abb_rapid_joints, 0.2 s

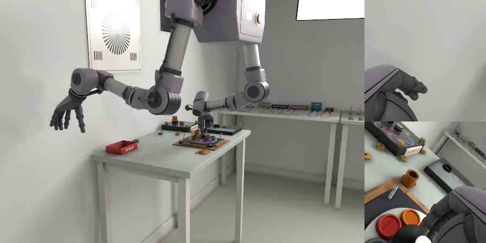R joints -17 1 94 -37 -70 86, 312 -378 61, 1 0 -100, 26 -97 0, 20, tips 14 28 124, 22 62 125, 5 63 124, -11 40 62, -27 38 56. L joints 5 9 102 8 -70 2, 511 317 190, 0 0 -100, -100 0 0, 96, tips 15 12 123, 26 -105 124, 5 -106 125, -16 -106 122, -40 -102 103. Torso joints 653. Base. Camera -474 1054 434, 53 -83 -19, -84 -54 0
T_ROB_R: MoveAbsJ [-17.4,1.5,94.3,-36.6,-70.0,86.5], vmax, fine, tool0;
T_ROB_R: g_MoveTo 19.9;
T_ROB_R: Set_thumb [13.7,27.8,123.9];
T_ROB_R: Set_index [21.9,62.5,124.6];
T_ROB_R: Set_middle [5.0,62.9,124.5];
T_ROB_R: Set_ring [-11.4,40.3,62.2];
T_ROB_R: Set_little [-27.1,37.5,56.1];
T_ROB_L: MoveAbsJ [5.3,8.8,102.3,7.9,-70.4,2.0], vmax, fine, tool0;
T_ROB_L: g_MoveTo 96.0;
T_ROB_L: Set_thumb [15.0,12.0,123.1];
T_ROB_L: Set_index [25.9,-105.4,124.4];
T_ROB_L: Set_middle [5.0,-106.2,125.3];
T_ROB_L: Set_ring [-16.1,-106.3,121.7];
T_ROB_L: Set_little [-39.7,-102.0,103.2];
Set_torso [653.3];
Set_base [0.0,0.0,0.0];

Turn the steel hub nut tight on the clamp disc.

T_ROB_R: MoveAbsJ [-10.8,0.2,89.2,-36.3,-84.7,103.0], vmax, fine, tool0;
T_ROB_R: g_MoveTo 3.6;
T_ROB_R: Set_thumb [16.8,44.8,118.9];
T_ROB_R: Set_index [20.9,54.5,122.6];
T_ROB_R: Set_middle [5.0,55.9,121.5];
T_ROB_R: Set_ring [-11.4,40.3,59.2];
T_ROB_R: Set_little [-27.1,37.5,54.1];
T_ROB_L: MoveAbsJ [5.3,8.7,102.3,7.9,-70.4,2.0], vmax, fine, tool0;
